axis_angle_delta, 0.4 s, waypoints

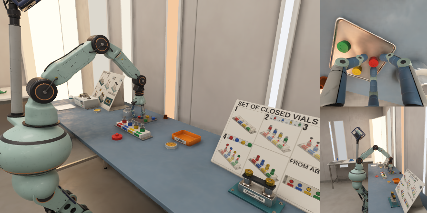R 546 -88 20, 0 0 -100, 17 98 0, 34, tips 0 -25 147, 22 13 147, -22 12 147. Base. Camera -399 -1100 491, 72 63 -28, 66 -75 2

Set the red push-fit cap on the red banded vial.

position: 0.0 0.0 0.0; rotation: -0.18 -0.98 -0.06 0.1; gripper: 2.3; thumb: 0.0 0.5 0.0; index: -0.5 -0.3 0.0; middle: 0.5 -0.2 0.0
base: 0.0 0.0 0.0
